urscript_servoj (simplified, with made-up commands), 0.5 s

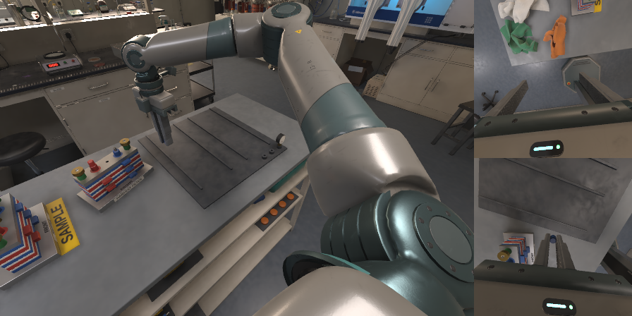R joints 110 38 -113 89 106 -81 -53, 664 -259 157, 0 0 -100, -99 -17 0, 15. L joints 136 68 -94 120 -54 113 -120, 385 378 380, -1 0 -100, 0 -100 0, 128. Torso joints 699. Base. Head -43 42. Camera 116 -57 570, 54 -51 -68, -69 -73 0
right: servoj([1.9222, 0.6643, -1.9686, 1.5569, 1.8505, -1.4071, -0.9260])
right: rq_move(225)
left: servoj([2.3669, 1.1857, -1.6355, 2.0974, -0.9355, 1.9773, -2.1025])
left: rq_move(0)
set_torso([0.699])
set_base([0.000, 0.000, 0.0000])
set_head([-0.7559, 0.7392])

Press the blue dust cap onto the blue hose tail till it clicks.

right: servoj([1.8475, 0.3247, -1.9056, 1.1366, 1.9081, -1.4687, -1.0577])
right: rq_move(241)
left: servoj([2.3669, 1.1874, -1.6353, 2.0987, -0.9348, 1.9765, -2.1024])
set_base([0.000, 0.000, 0.0003])
set_head([-0.7539, 0.7386])
